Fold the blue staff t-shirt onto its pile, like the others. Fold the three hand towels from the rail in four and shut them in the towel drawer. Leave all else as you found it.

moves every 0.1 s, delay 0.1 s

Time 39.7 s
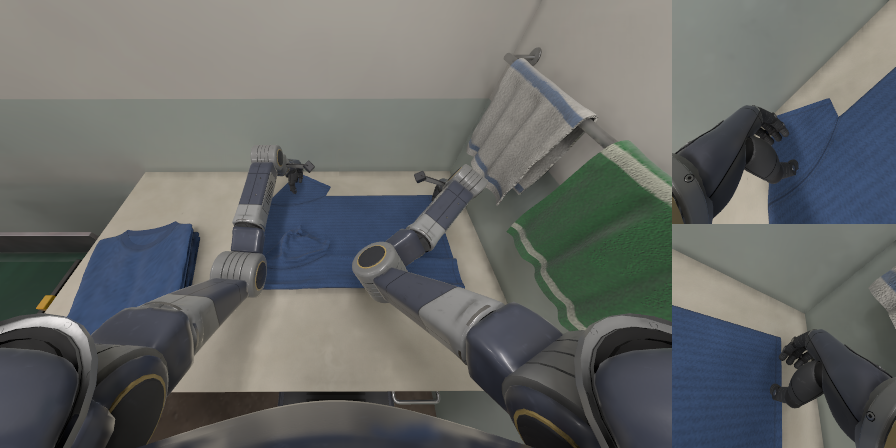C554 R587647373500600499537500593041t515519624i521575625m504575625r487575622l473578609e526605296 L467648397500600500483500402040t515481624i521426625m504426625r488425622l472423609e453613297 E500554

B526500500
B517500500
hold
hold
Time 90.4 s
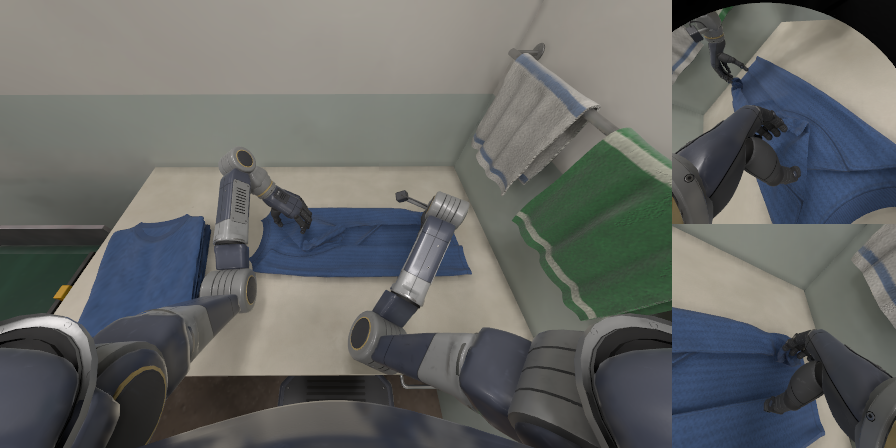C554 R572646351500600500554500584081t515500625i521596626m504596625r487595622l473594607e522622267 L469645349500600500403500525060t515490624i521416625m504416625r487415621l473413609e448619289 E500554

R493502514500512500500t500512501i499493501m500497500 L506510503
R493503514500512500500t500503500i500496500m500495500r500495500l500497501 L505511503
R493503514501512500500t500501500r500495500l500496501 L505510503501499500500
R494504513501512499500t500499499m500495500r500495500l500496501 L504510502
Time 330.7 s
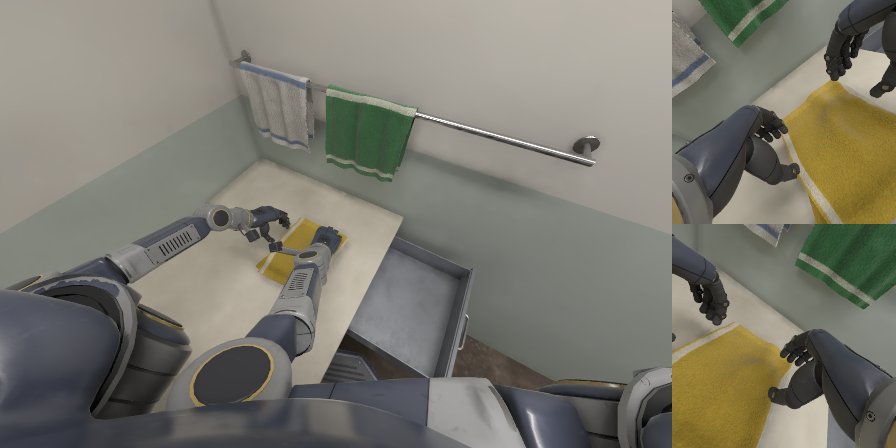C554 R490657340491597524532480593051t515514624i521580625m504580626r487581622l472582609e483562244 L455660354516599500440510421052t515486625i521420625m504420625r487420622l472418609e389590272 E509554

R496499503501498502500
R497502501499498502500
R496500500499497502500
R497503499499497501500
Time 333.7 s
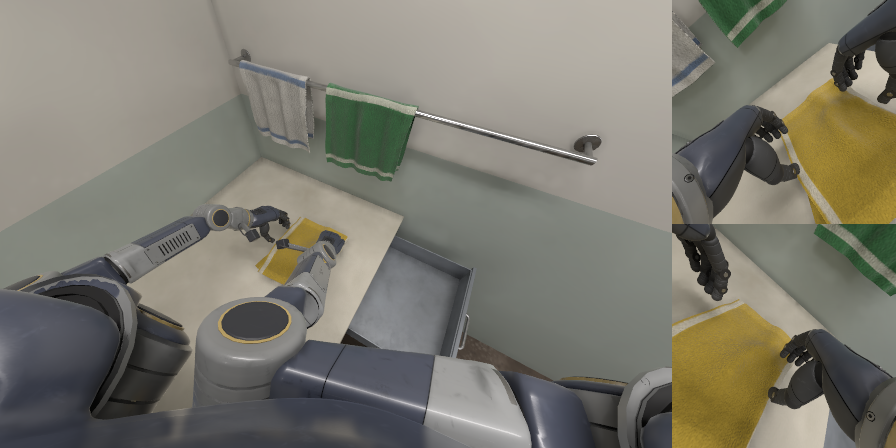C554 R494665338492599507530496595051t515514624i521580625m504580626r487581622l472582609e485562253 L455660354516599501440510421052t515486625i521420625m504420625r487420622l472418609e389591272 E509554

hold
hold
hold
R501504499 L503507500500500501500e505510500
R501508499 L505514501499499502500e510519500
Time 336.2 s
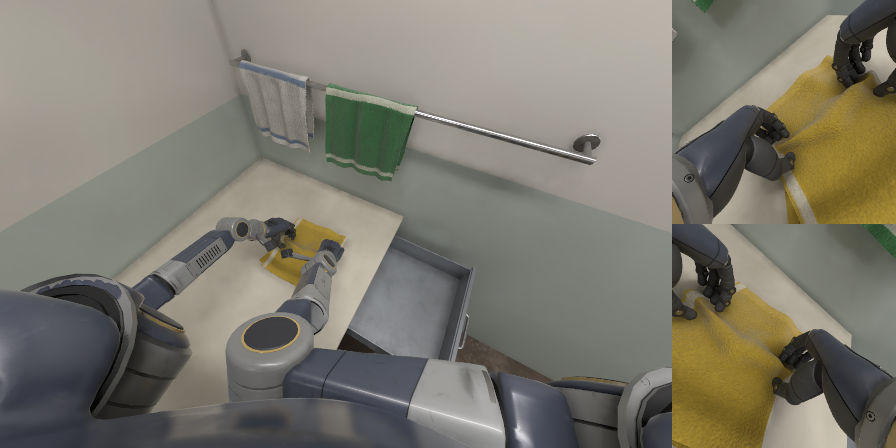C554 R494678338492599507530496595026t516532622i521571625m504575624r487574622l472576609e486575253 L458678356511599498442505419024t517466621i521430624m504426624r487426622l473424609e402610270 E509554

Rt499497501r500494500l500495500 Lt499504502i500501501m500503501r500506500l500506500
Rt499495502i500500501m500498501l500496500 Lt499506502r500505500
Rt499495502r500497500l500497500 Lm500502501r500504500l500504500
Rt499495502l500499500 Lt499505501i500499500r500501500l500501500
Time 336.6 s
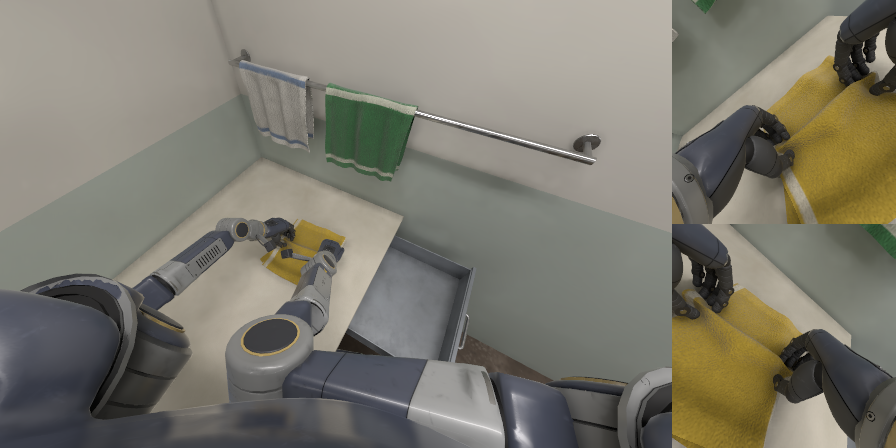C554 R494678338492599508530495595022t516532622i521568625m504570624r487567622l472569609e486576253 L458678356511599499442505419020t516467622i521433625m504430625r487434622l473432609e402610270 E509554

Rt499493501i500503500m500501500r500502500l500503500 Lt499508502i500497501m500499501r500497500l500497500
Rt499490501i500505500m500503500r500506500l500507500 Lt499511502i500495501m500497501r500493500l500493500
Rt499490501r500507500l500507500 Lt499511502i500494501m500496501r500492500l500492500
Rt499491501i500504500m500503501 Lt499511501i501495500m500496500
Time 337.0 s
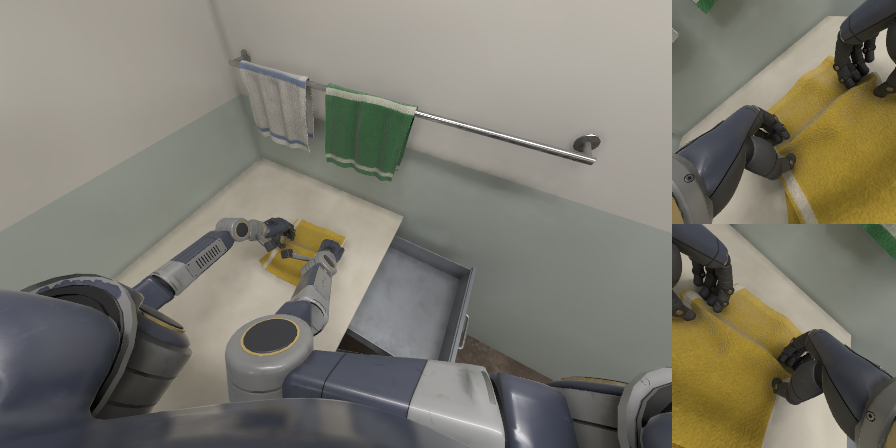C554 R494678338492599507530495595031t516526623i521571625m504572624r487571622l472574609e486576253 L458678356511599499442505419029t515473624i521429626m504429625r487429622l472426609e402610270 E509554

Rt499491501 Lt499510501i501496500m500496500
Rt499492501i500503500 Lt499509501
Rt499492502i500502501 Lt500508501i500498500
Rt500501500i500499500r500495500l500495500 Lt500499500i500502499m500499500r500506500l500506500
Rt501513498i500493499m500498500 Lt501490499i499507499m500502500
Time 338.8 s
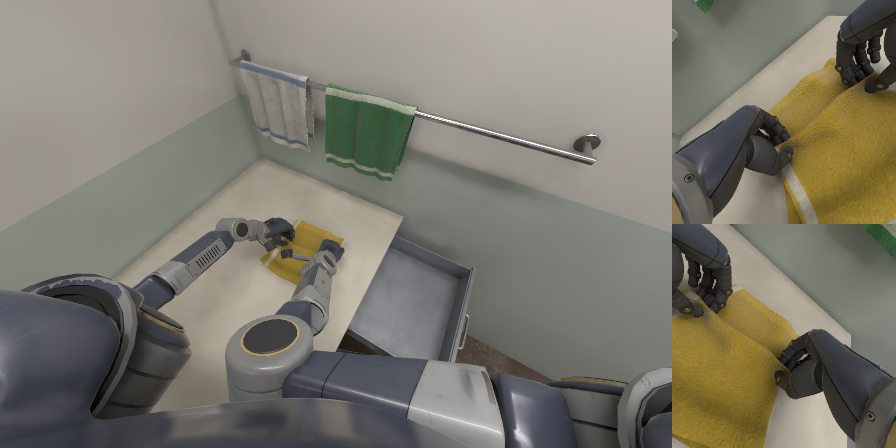C554 R494678338492599508530495595006t517541621i521562624m504563624r487560622l472562609e486576253 L458678356511599499442505419007t517458621i520438624m504437624r487439622l472437609e402610270 E509554

Rr500499500l500499500 Lt501482492i499514495m500507498l500502500
Rt502519492i500487496m501493498r500498500l500498500 Lr500502500
Ri500486495 Lt501482492i500515495m500507498r500502500l501502500
Rm501492498
Rt501519491i499485495r500498500l500499500 Lt502481492r500502500
Ll500501500
Lm500507497r501502499
Rt501520491m500492497l500499500 Lt501481491i500516495m500508498l500501500
hold
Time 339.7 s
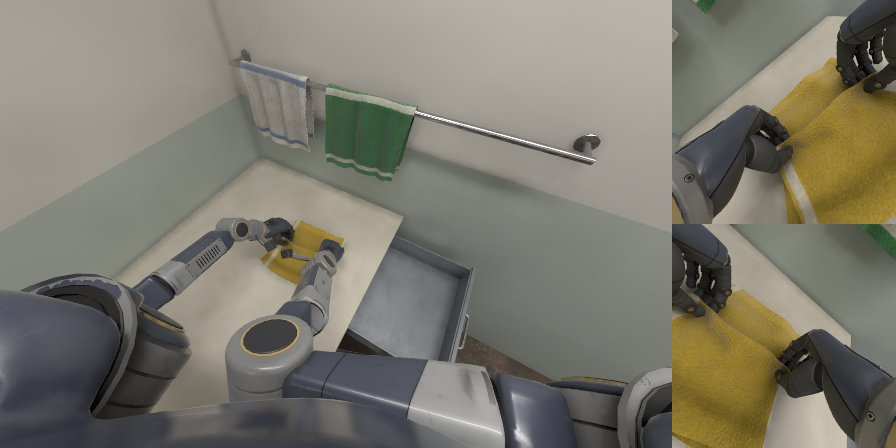C554 R494678338492599508530495595005t517542622i521562625m504562625r487558622l472559609e486576253 L458678356511599499442505419005t517458622i522438625m504438625r488441622l473441609e402610270 E509554

Ri500485495 Lr500502500l500501500
Rr500498499 Lt501480490i499516494m501508497r500503500l500501500
Lt501479490i499517494l500501500
Ri499484494m500491497l501499500 Ll500501500
Rt501521490 Lm500508497
Re501506498
Re501509494
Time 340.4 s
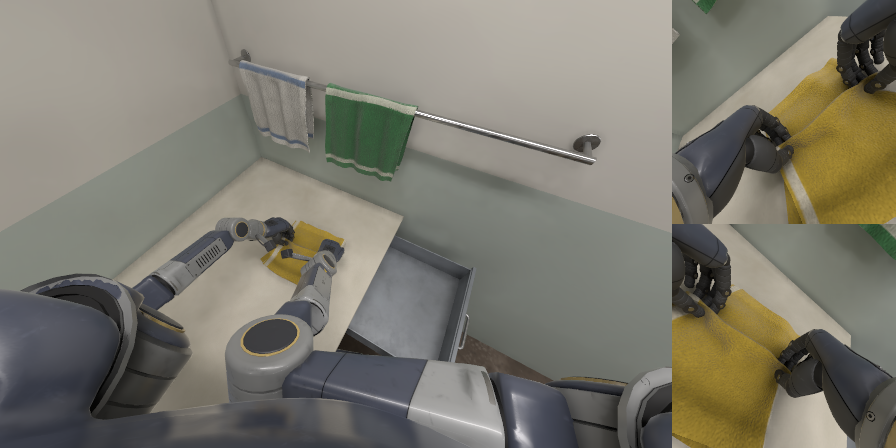C554 R494678338492599508530495595005t517542622i522562625m504561625r487557621l473558609e486577252 L458678356511599499442505419005t518458622i522439625m504438625r488443622l473442609e402610270 E509554

Re501511492
Re501512491
Re502515489 Lm500508497
Re504519487
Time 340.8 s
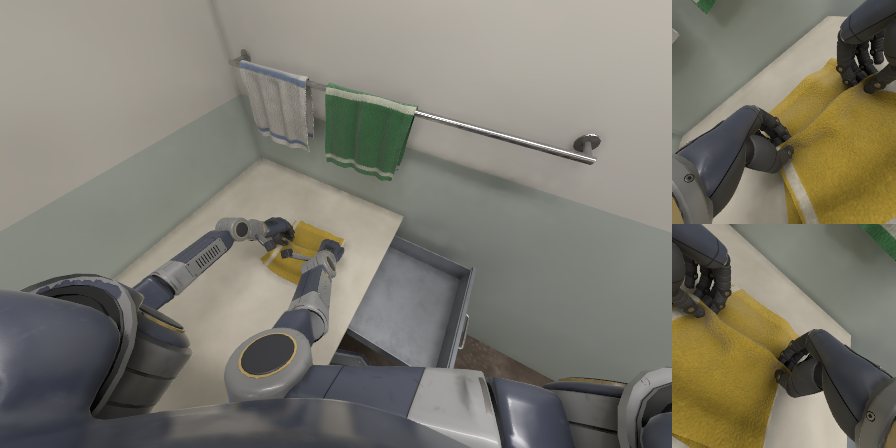C554 R494678338492599508530495595005t517542622i522562625m504561625r487557621l473558609e487581248 L458678356511599499442505419005t518458622i522439625m504439625r488443622l473442609e402610270 E509554

Re505521486
Re507523486 Ll500501500
Re509525485
Re511527486
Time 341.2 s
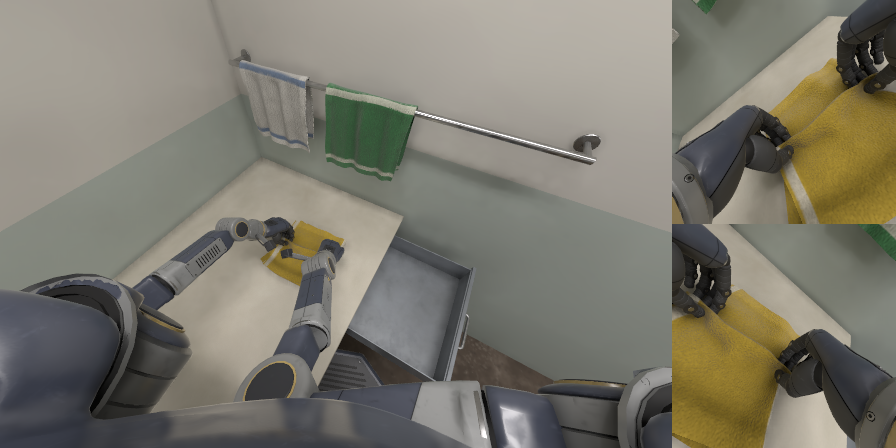C554 R494678338492599508530495595005t517542622i522562625m504561625r487556621l473558609e489590241 L458678356511599499442505419005t518458622i522439625m504439625r488443622l472443609e402610270 E509554

Re513528486
Re516529488
Re518529490
Re520528492
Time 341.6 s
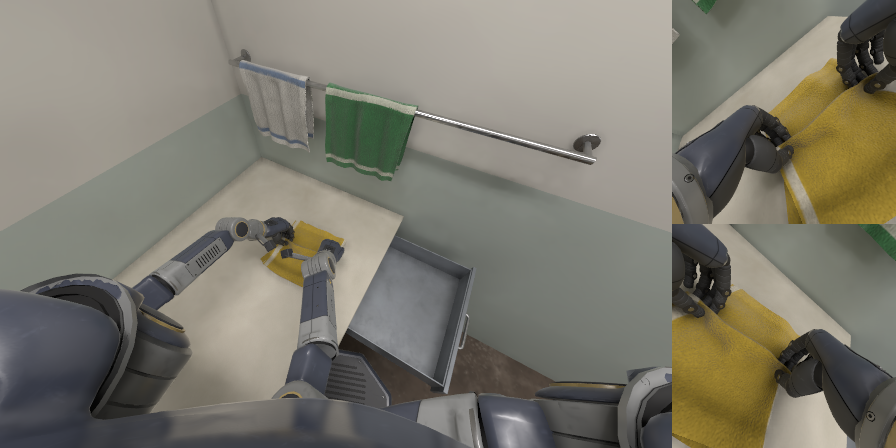C554 R494678338492599508530495595005t517542622i522562625m504561625r487556621l473558609e496602236 L458678356511599499442505419005t518458622i522439625m504439625r488443622l472443609e402610270 E509554

Re521527494
Re523526496
Re524526498
Re525524501
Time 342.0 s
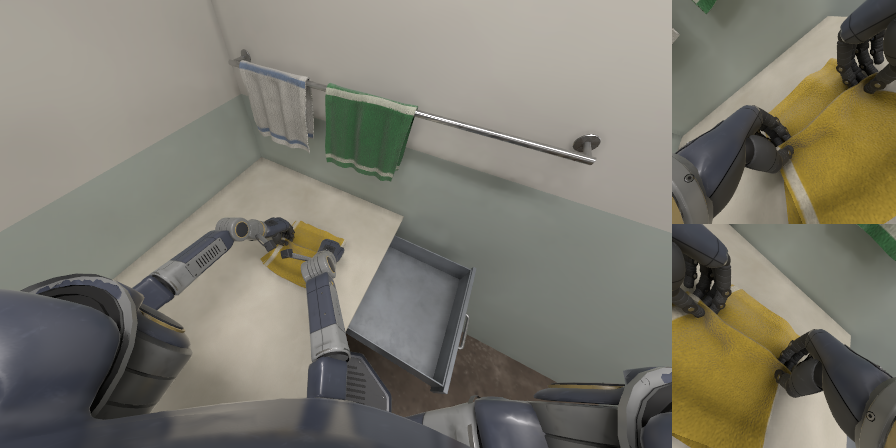C554 R494678338492599508530495595005t517542622i522562625m504561625r487556621l473558609e505613233 L458678356511599499442505419005t518458622i522439625m504439625r488443622l472443609e402610270 E509554

Re525522503
Re525520505 Lm500508497
Re525518506
Re524516507
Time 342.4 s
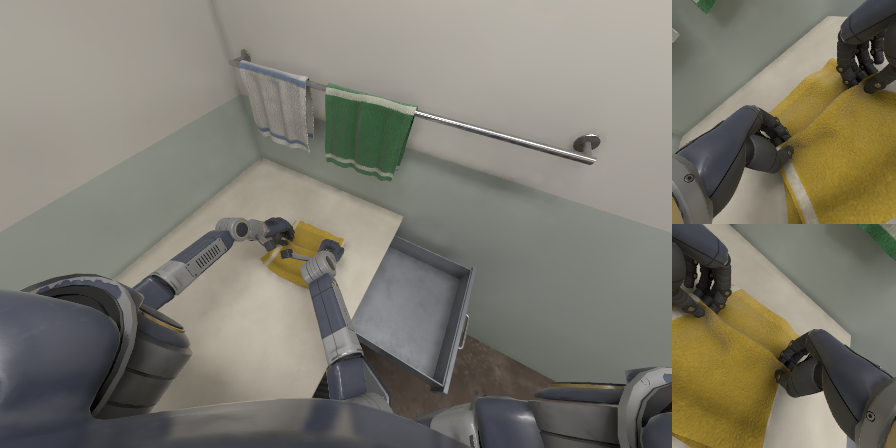C554 R494678338492599508530495595005t517542622i522562625m504561625r487556621l473558609e516622235 L458678356511599499442505419005t518458622i522439625m504439625r488443622l472443609e402610270 E509554

Re523514509
Re522512510
Re521510510
Re520509510
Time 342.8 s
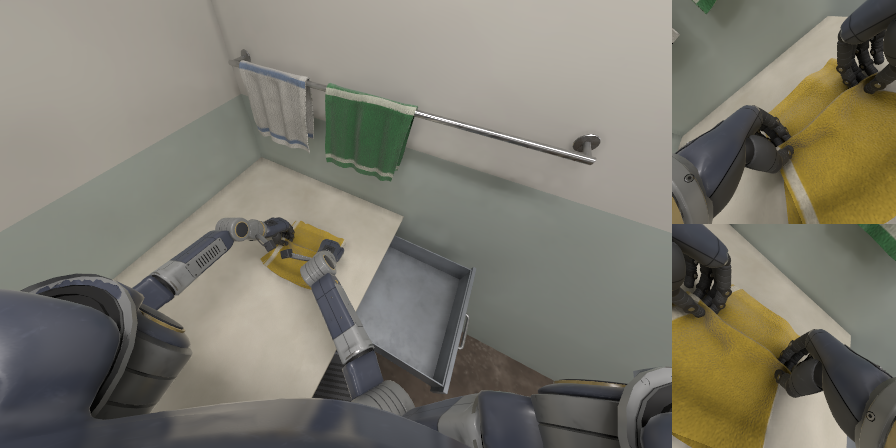C554 R494678338492599508530495595005t517542622i522562625m504561625r487556621l473558609e523626237 L458678356511599499442505419005t518458622i522439625m504439625r488443622l472443609e402610270 E509554

R501502498e515507508 L500502498
R501500498e507503504 L500500498
R501496499 L499496498
R501490499 L499490498
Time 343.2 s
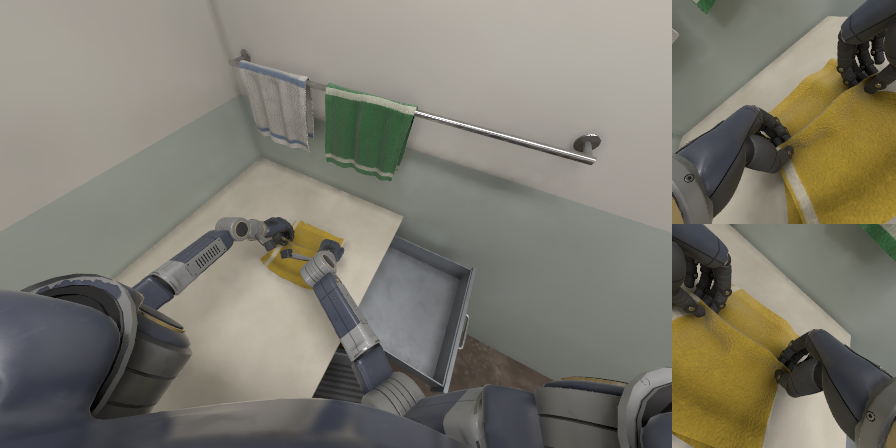C554 R494677338492599507530496595005t517542622i522562625m504561625r487556621l473558609e530629240 L458677356511599498442505419004t518458622i522439625m504439625r488443622l472443609e401610269 E509554

R501485499 L500486498t501478490i498517494
R500484499 L501484499m501508497r500502500
R501484499 L501484499
R501484499 L500484499i499518493m501509496l500501500
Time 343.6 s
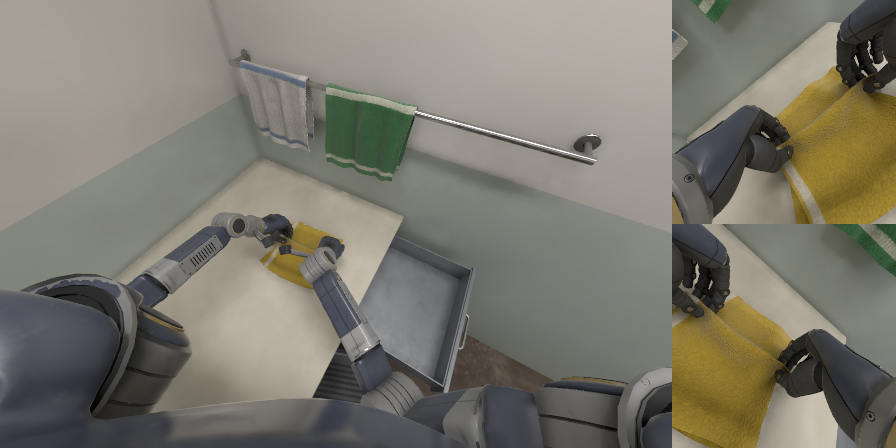C554 R494671338492599507530496595004t517542622i522562625m504561625r487556621l473558609e529629240 L458671356511599498442505419004t517458622i521439626m504439625r488444622l472443609e399608269 E509554

R501484499 L501484499t501477489r500502499e498498500
R500485499 L501484499e502504498
R501487499 L501487499e504506497
R501490499 L501490499e503503499
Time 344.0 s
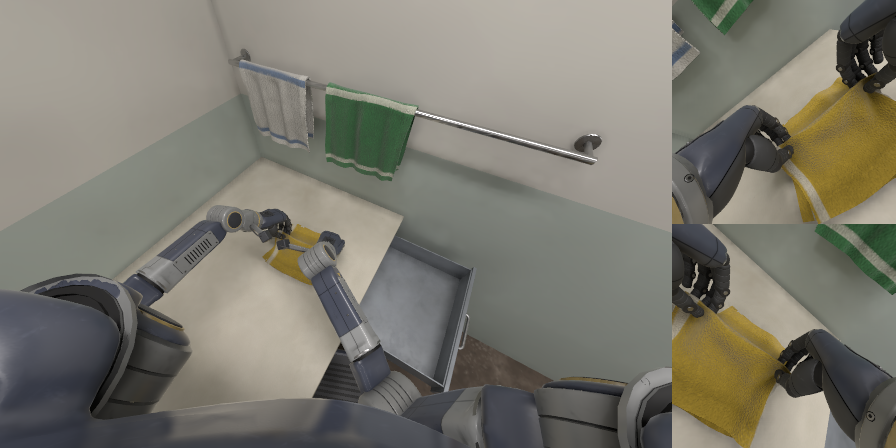C554 R494665338492599507530496595004t517542622i522562625m504561625r487556621l473558609e528628240 L458664356511599498442505419004t517458622i521439626m504439625r487445622l472444609e399608268 E509554

R501494499 L501494499
hold
hold
hold
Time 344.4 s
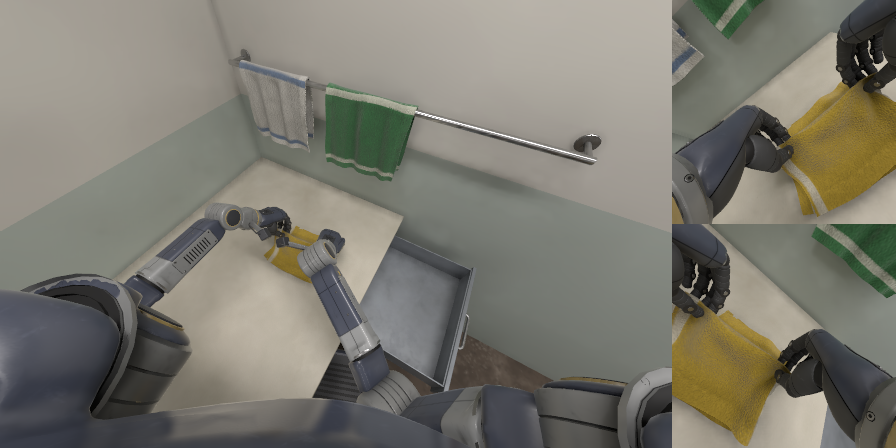C554 R494663338492599507530496595004t517542622i522562625m504561625r487556621l473558609e528628240 L458663356511599498442505419004t517458622i521439626m504439625r487445622l472444609e400609268 E509554

hold
R501497498 L500496499
R501493498 L500493499
R500487499 L501487499
R501483499 L501482499
R501481499 L501480499
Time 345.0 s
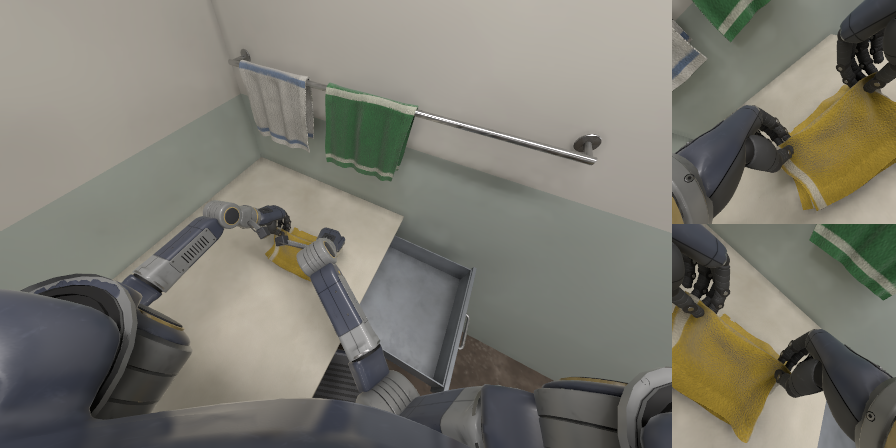C554 R494659338492599507530496595004t517542622i522562625m504561625r487556621l473558609e526627241 L458659356511599498442505419004t517458622i521439626m504439625r487445622l472444609e398607269 E509554

R501480499 L501480499
R501480499 L501481499e500499502
R501480499 L501480499e504504501
R501480499 L501480499e502501502
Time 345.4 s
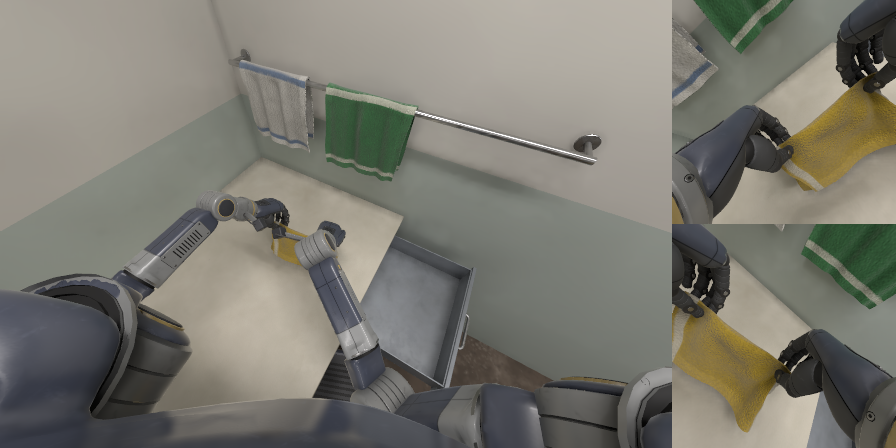C554 R494651338492599507530496595004t517542622i522562625m504561625r487556621l473558609e524626242 L458651356511599498442505419004t517458622i521439626m504439625r487445622l472444609e398606269 E509554

R501481499 L501481499
R501486499 L501486498
R501491499 L500491499
hold
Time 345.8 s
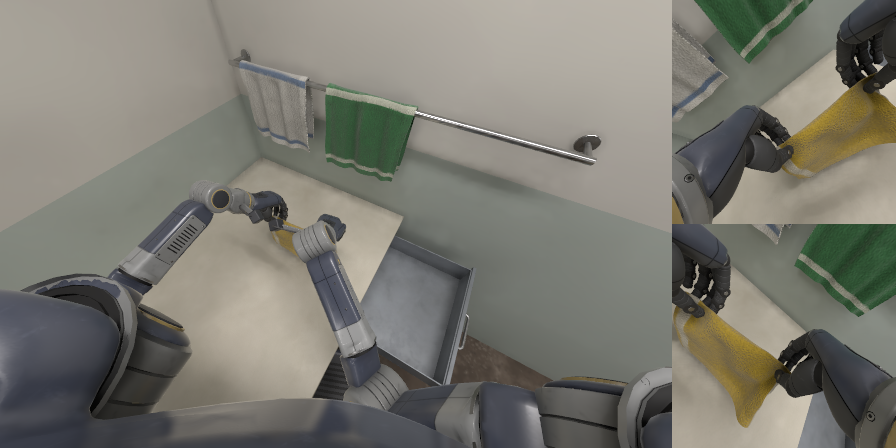C554 R494644338492599507530496595004t517542622i522562625m504561625r487556621l473558609e521625243 L458644355511599498442505419004t517458622i521439626m504439625r487445622l472444609e397605270 E509554

L501498499
R501499499
hold
hold
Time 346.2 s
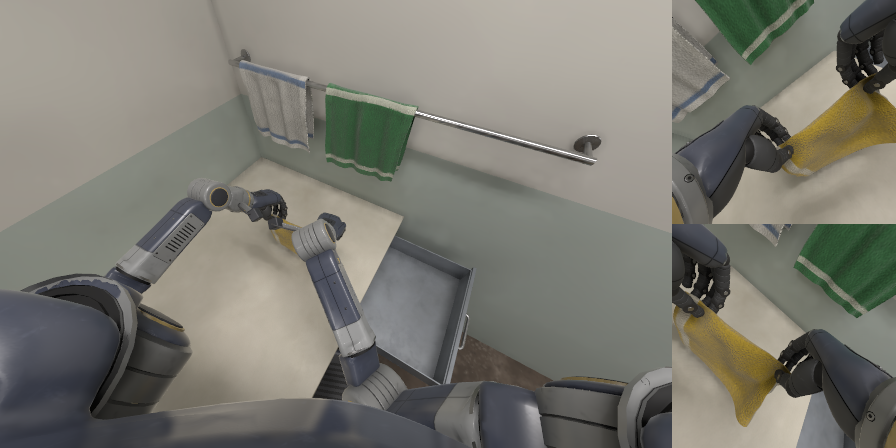C554 R494644338492599507530496595004t517542622i522562625m504561625r487556621l473558609e521625243 L458643356511599498442505419004t517458622i521439626m504439625r487445622l472444609e397604270 E509554

hold
hold
hold
hold
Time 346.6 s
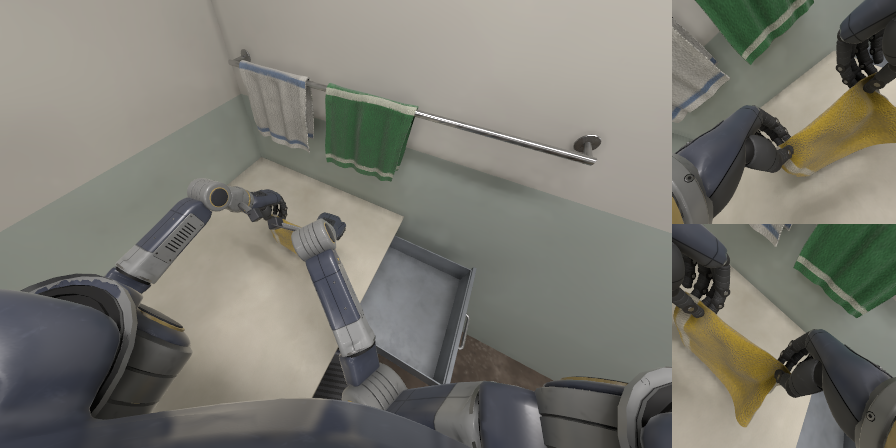C554 R494644338492599507530496595004t517542622i522562625m504561625r487556621l473558609e521625243 L458643356511599498442505419004t517458622i521439626m504439625r487445622l472444609e397604270 E509554

hold
hold
hold
hold
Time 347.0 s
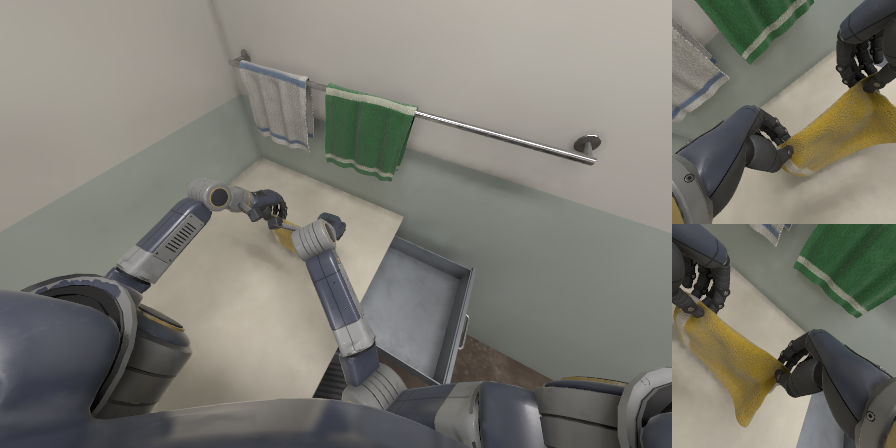C554 R494644338492599507530496595004t517542622i522562625m504561625r487556621l473558609e521625243 L458644356511599498442505419004t517458622i521439626m504439625r487445622l472444609e397605270 E509554

hold
hold
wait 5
R503500498501500500500 L502499498500499500500
R505500498502499499500 L504499497501498500500
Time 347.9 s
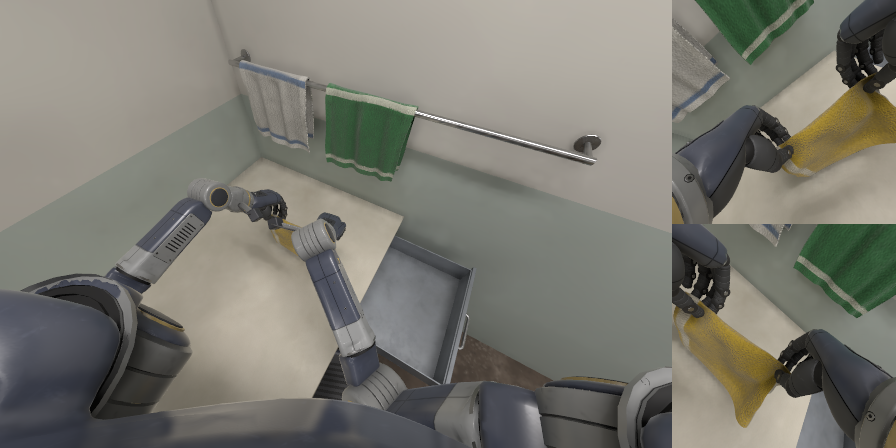C554 R494644338492599507530495595004t517542622i522562625m504561625r487556621l473558609e522625243 L458644355511599498442505418004t517458622i521439626m504439625r487445622l472444609e397605270 E509554

R508499498504499499500 L508500495502497501500
R512499497506498498500 L511500493502496501500
R516500496507497497500 L515499491503494500500
R519500495509497497500 L518500490504493500500
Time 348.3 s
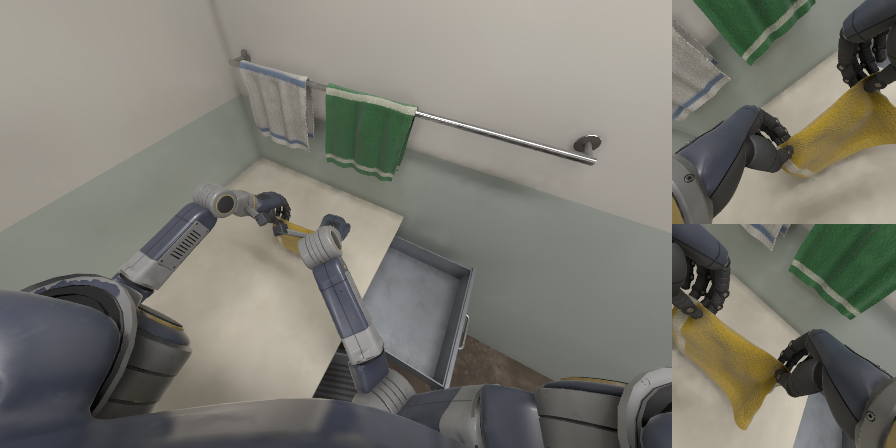C554 R499644337495599515527487595004t517542622i522562625m504561625r487556621l473558609e528628240 L462644353510599502448507415004t517458622i521439626m504439625r487445622l472444609e399608268 E509554

R521501495510497497500 L519500489504492500500
R520501496510497497500l500499500 L519500489504492501500
R520501496510497497500 L519500489504492501500
R520500496510497496500 L519500489504492500500
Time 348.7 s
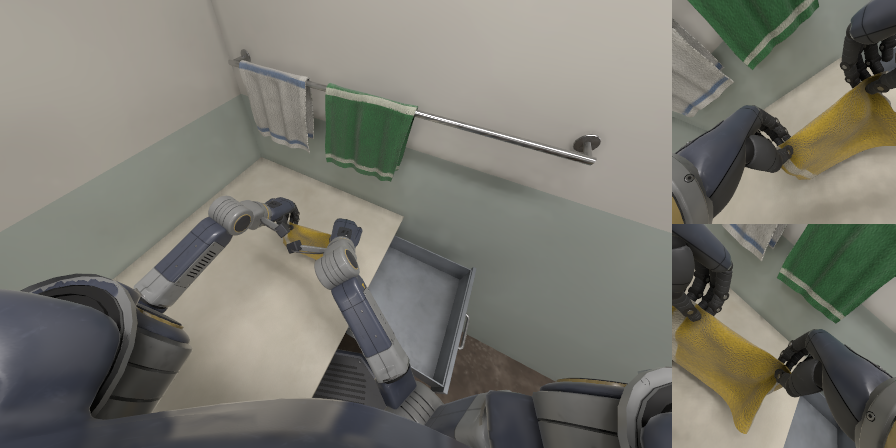C554 R508644337499595530521471593004t518543622i522562625m504561625r487556621l473557609e543633235 L470644349509599509458512410004t517458622i521439626m504439625r487445622l472444609e405615264 E509554

R521500496510497496500i498483494 L519500490504493500500
R521500496510497497500 L518500490504493501500m500509496
R521501496510497497500m501491496 L519500489504492501500
R521501496510497496500r500499500 L519500489504492501500e529520486
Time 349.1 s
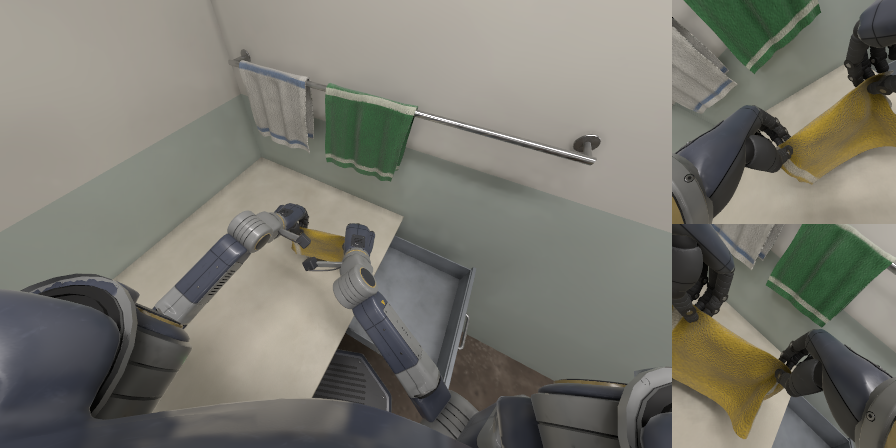C554 R516644336502590543516458589004t517543622i521562626m504561625r487556621l473557609e556634233 L477644346508599515468517407004t516457622i521439626m504439626r487445622l472444609e411621260 E509554

R521501496510497496500 L518500489504492500500e535521482
R520501496510497497500 L518500489504492500500e536519481
R520502496510497497500 L518501490504492501500e532514484
R520501496510497496500 L517500491504492501500e525509488
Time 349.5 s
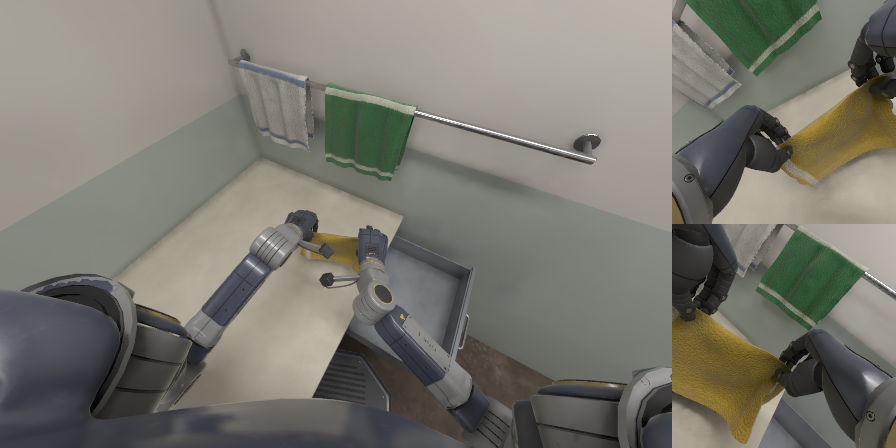C554 R524644335504583556509444582003t517543621i521563626m504561625r487556621l473557609e573632230 L486644342506597522479522405004t516457622i521439626m504439626r487445622l472444609e425629253 E509554

R517501497508497497500 L514500492504493501500e518505492
R513501498506498498500 L511500493503495501500e512503495
R509501498505499498500 L507500495502497500500
R505500498 L504500497501498500500
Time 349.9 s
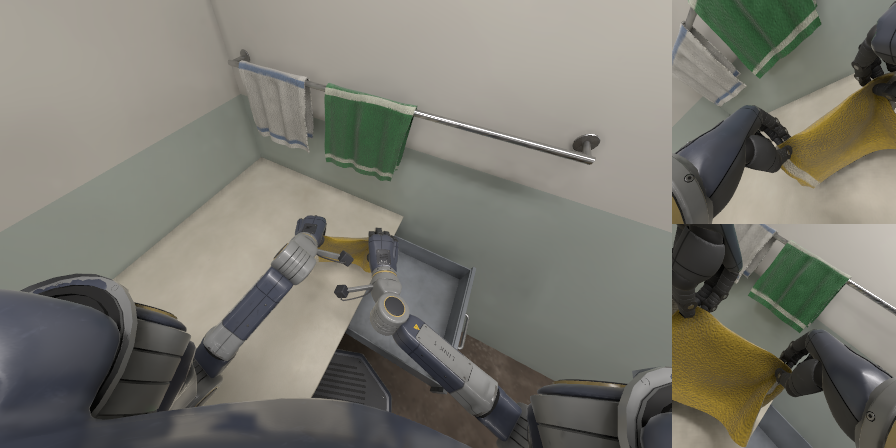C554 R531645335505575566503434575003t518544621i521563626m504561625r487555621l473557609e587628228 L492645339503596527488528405004t515457622i521439626m504438626r487444622l472444609e433632250 E509554

R502500499501500499500
hold
hold
hold
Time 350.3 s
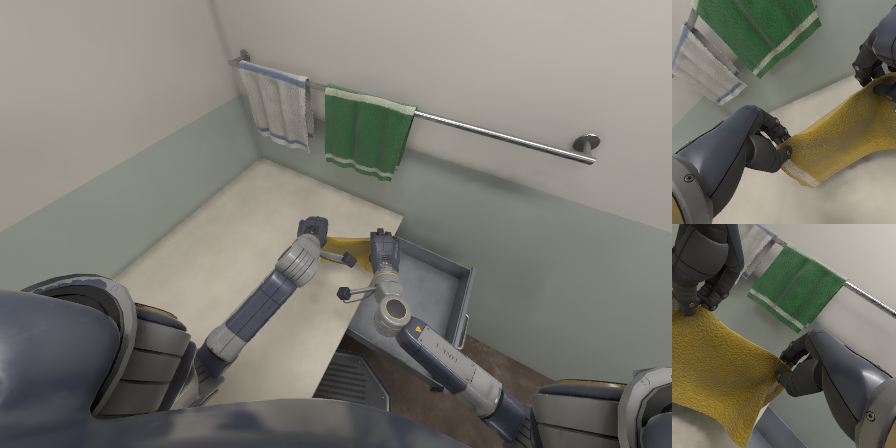C554 R532645335505575566502433575003t518544621i521563626m504561625r487555621l473557609e587628228 L492645339502596527489528405004t515457622i521439626m504438626r487444622l472444609e434632249 E509554

B501499498
B503496488
R501499499 B507492473
B511487458
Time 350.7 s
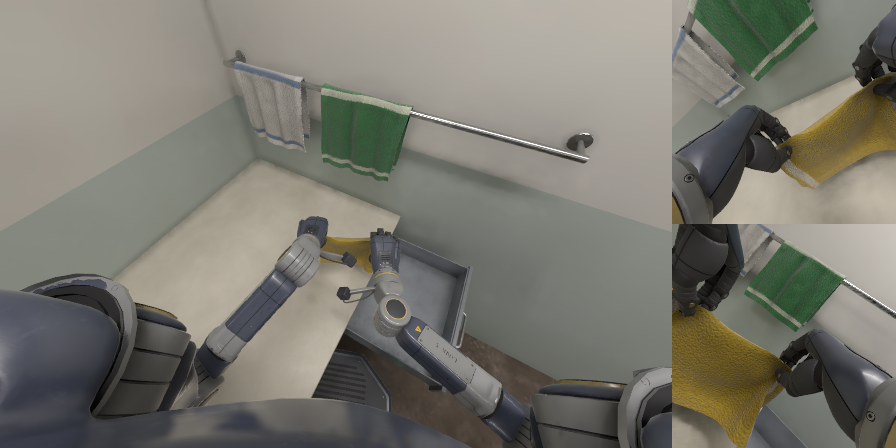C554 R532645335506575566502433575003t518544621i521563626m504561625r487555621l473557609e589628229 L493645339503596528489528405004t516457622i521439626m504438626r487444622l472444609e435632250 E509554

B513483446
B515480437
B516478432
B517478431
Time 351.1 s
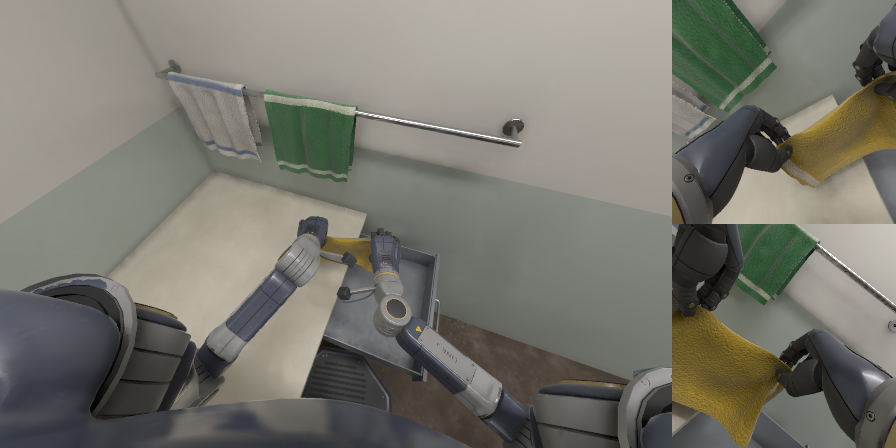C554 R532645335505575566502434575003t517544621i521563626m504561625r487556621l473557609e588628228 L492645339502596527489527404004t516457622i521439626m504439626r487444622l472444609e435632249 E509554

B516479434
L499499498 B514481441
Rt502520491 B512484452
B509489465
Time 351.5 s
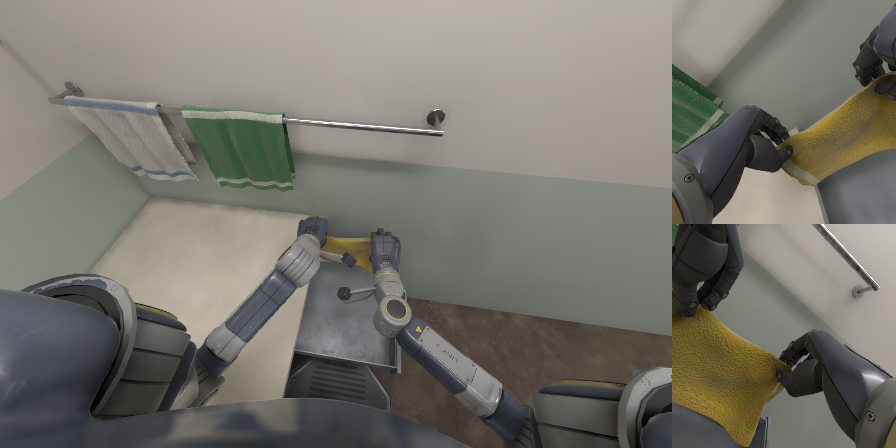C554 R532645334505575566502434575003t516544621i521562626m504561626r487556622l473557609e587627227 L492645338502596527489527404004t517457622i521439626m504439626r487445622l472444609e433632249 E509554

B505494479
Rm500490496r501499500
Ri499482493l500499500
Rr500498500
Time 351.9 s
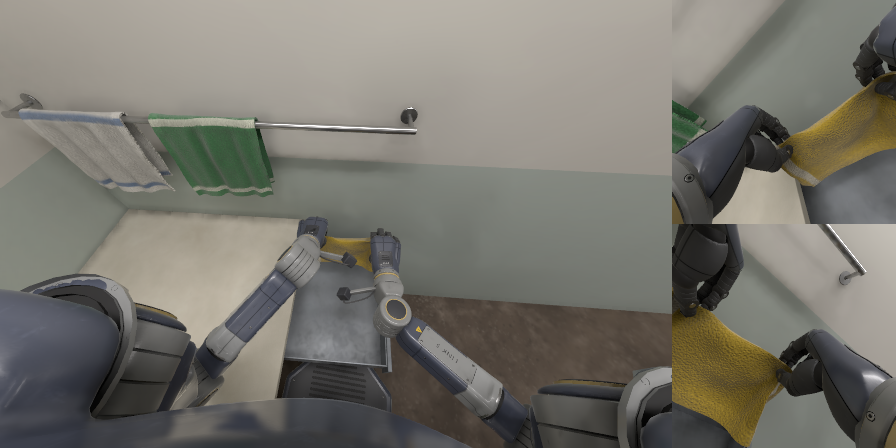C554 R532645334505575566502433575003t516544622i520562626m504561626r488556622l473557609e587627228 L492645338502596528489528405004t517457622i521439626m504439626r487445622l472444609e434632249 E509554

hold
hold
hold
hold
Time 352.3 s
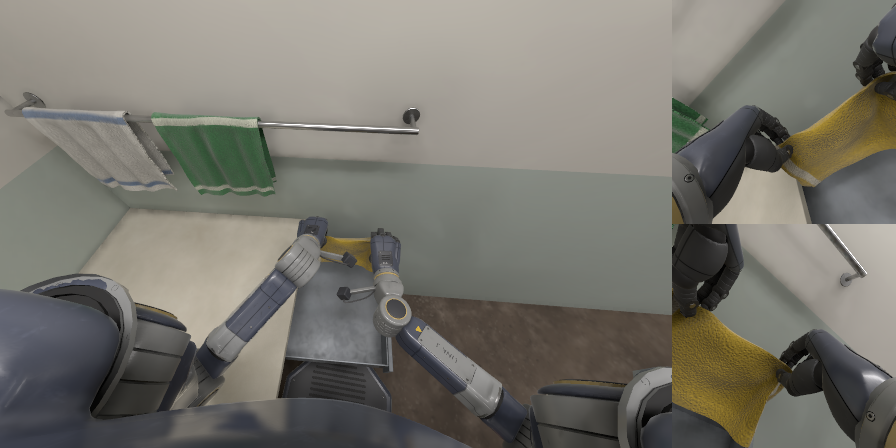C554 R532645335505575566502434575003t516544622i520562626m504561626r487555622l473556609e587628228 L492645339502596527489527405004t517457622i521439626m504439626r487445622l472444609e434632249 E509554

hold
hold
hold
hold
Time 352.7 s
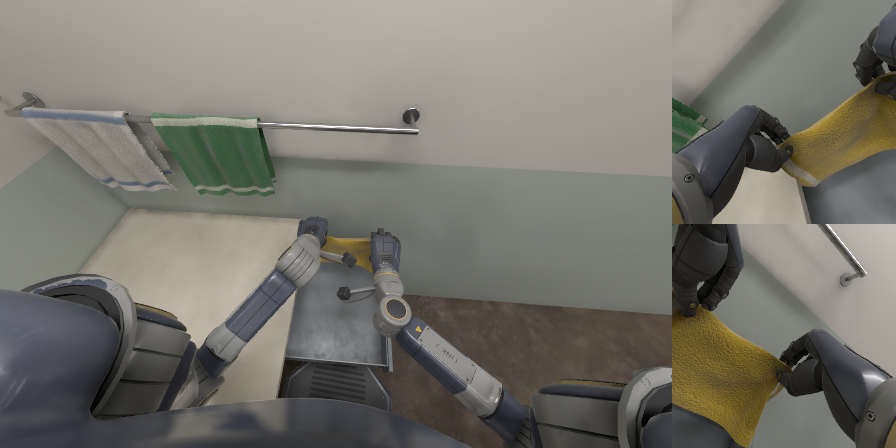C554 R532645335505575566502433575003t516544622i520562626m504561626r487555622l473556609e588628228 L492645339502596528489528405004t517457622i521439626m504439626r487445622l472444609e434632250 E509554

hold
hold
R500501500 L500501500
R499502501 L499502501
R499504503501500500500 L499504503
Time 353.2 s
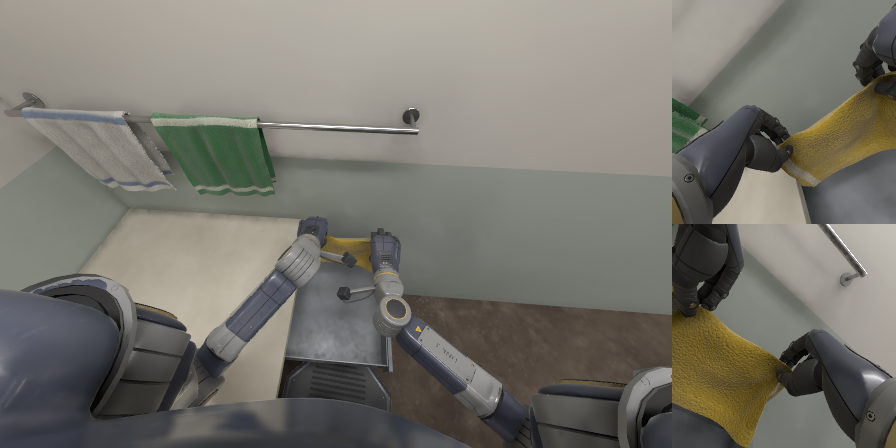C554 R532645335505575566502433575003t515544622i520562626m504561626r487555622l473556609e587628228 L492645339502596527489527405004t517457622i521439626m504439626r487445622l472444609e434632249 E509554

R499507505502500500500 L499507505
R499509507502500500500 L498510507501499500500
R499511509502500500500 L498512509502499500500
R499513509503500500500e485505497 L498513509
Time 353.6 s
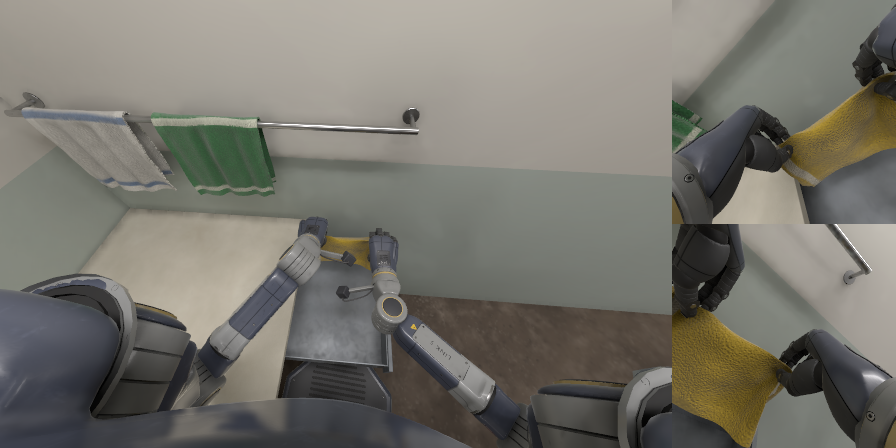C554 R531649338505573568502432573003t515544622i520562626m504561626r487555622l473556609e584629228 L492649342502596528490528405004t517457622i521439626m504439626r487445622l472444609e435632249 E509554

R499513508503500500500 L498513508
R499513508503501500500 L498512508502500499500
R499513507t503520490 L498513508
R499514507502500500500 L499514507501499500500
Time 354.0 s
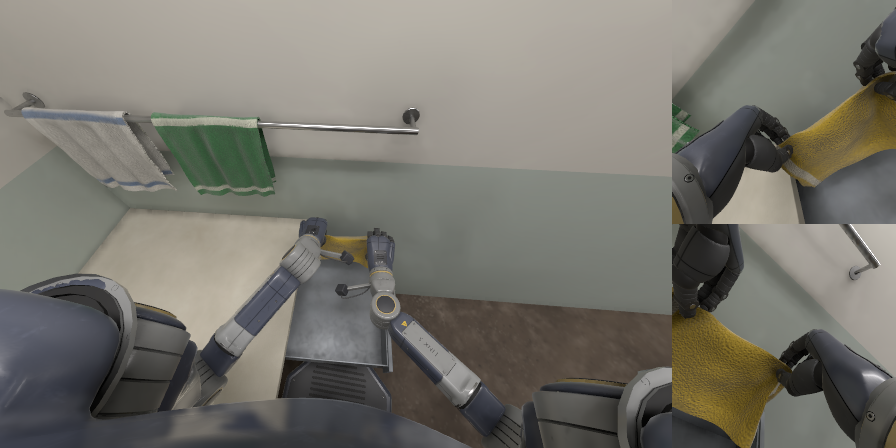C554 R531655342506571571502429571003t515544622i520562626m504561626r487555622l473556609e578631228 L491655346503595530490530405004t517457622i521438626m504439626r487445622l472444609e435632249 E509554

R499514506503500500500 L499513506502499500500
R500514505503500501500 L499513506
R500514505503500501500 L498514505
R500513504503500500500 L499514504501499500500
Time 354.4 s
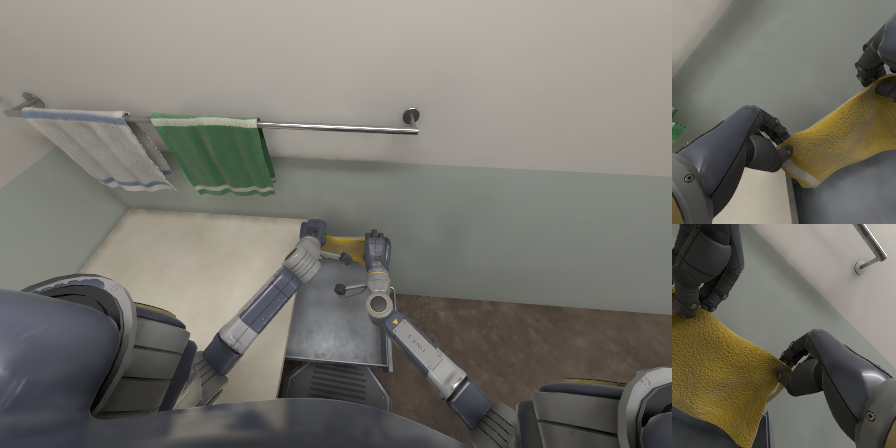C554 R530662345505568573503427568003t515544621i520563626m504561626r487555622l473556609e574632229 L491661349502595532490532406004t517457622i521438626m504439626r487445622l472444609e437633248 E509554

R499513503 L499514504502499500500
R500514503502501500500 L500514503e497500502
R500515502503501500500 L500514502501500500500e497500502
R501515501502500500500 L499515501e501500500
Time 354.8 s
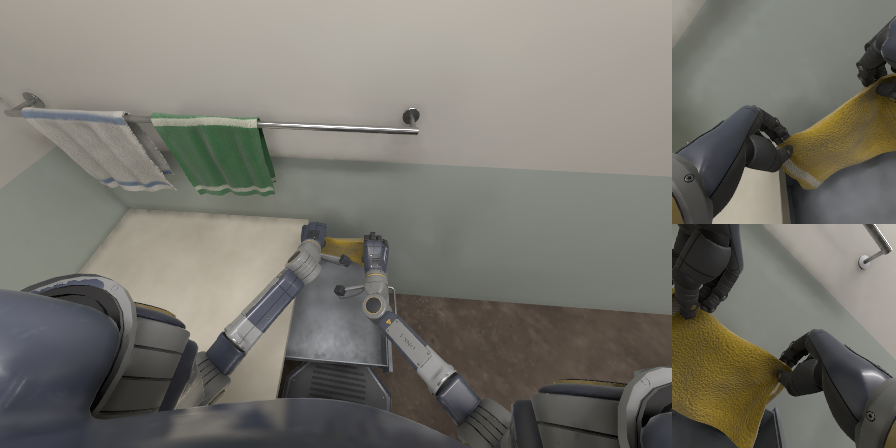C554 R530668348506565575503424565003t515544621i520563626m504561626r487555622l473556609e570633230 L491668351502594533491533406003t517457622i521438626m504439626r487445622l472444609e437633249 E509554

R501515501 L499515501
R501516501 L500516501
R501516501 L500516501501499500500
R501516501 L500516500
